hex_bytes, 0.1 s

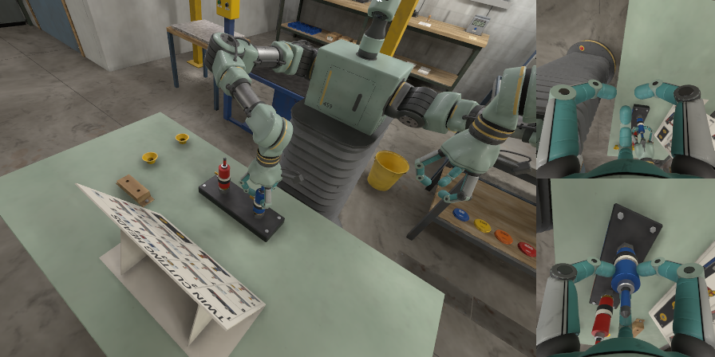R 55 569 482, 0 100 0, -72 0 -69, 33, tips 0 -24 133, 22 13 133, -21 12 133. L 437 370 385, 0 100 1, 5 1 -100, 29, tips 0 22 133, 19 -11 132, -20 -11 132. Base. Camera 685, 10 71 70, 99 -13 0

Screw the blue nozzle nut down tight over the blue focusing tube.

8008008007E880AA6FC80800800800800800800800800800800800800800800800CC3800800800800800800800800800800800800
